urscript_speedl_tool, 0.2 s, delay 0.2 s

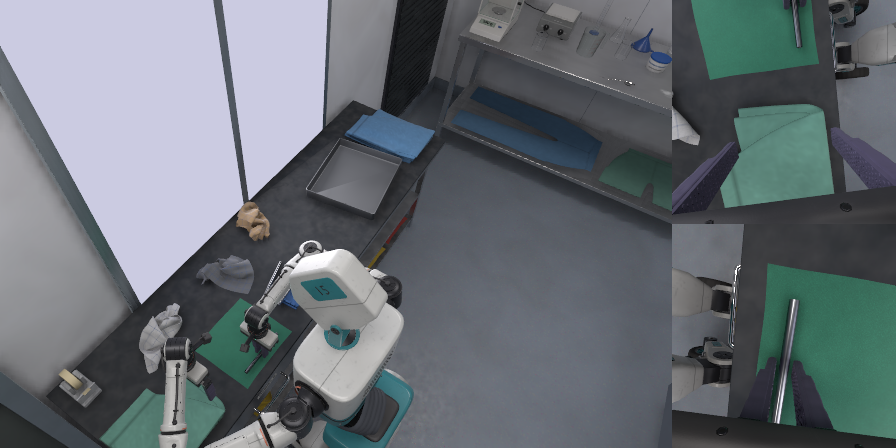R -178 1622 699, 0 100 -1, -84 0 54, 22. L -357 1471 525, 0 100 0, 84 0 -54, 128. Base. Camera 1639, 4 78 62, 100 -6 0

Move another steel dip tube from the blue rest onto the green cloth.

speedl(in_tool([0.000, 0.001, -0.052, 0.00, 0.00, 0.00]), a=5) # right
rq_move(211) # right
speedl(in_tool([0.000, 0.000, 0.000, 0.00, 0.00, 0.00]), a=5) # left
rq_move(0) # left
set_base([0.000, 0.000, 0.00])
